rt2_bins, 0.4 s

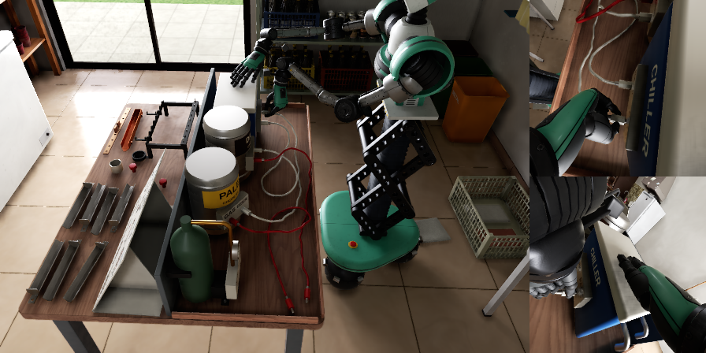R 596 -87 181, 12 17 -98, 53 82 21, 30, tips 55 104 74, 28 143 97, 2 155 100, -17 145 97, -40 122 85. L 537 -33 93, 60 -25 -76, 45 -68 58, 0, tips 6 -44 120, 15 -68 127, 7 -45 63, -10 -43 56, -22 -42 51. Base. Camera 477 1454 1080, 3 -73 -68, -100 -4 0

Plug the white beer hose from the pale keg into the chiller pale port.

0 128 128 128 128 128 128 216 128 128 128 127 129 128 129 128 128 128 128 128 128 128 128 130 126 130 130 130 129 255 128 128 128 128 128 128 128 128 128 128 128 128 128 128 128 128 128 128
